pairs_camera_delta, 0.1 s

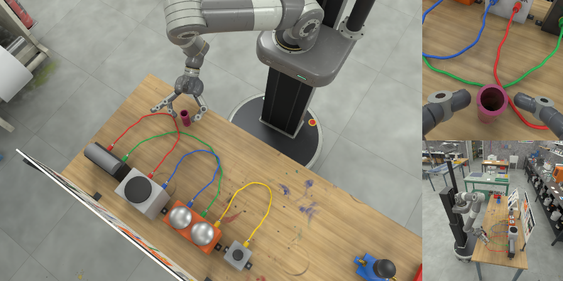R -111 -94 1381, -19 92 33, -97 -24 9, 56, tips 0 -41 164, 30 122 159, 0 38 166, -30 119 162. Base. Camera 1297, -7 -38 -92

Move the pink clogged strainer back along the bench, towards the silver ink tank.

position x=-2 y=-11 z=-26 grip=+1 thumb thumb_x=+0 thumb_y=+0 thumb_z=+0 index index_x=+0 index_y=+3 index_z=-3 middle middle_x=+0 middle_y=+1 middle_z=+0 ring ring_x=+0 ring_y=+6 ring_z=-5 | base forward=+0 left=+0 turn_left=+0.0
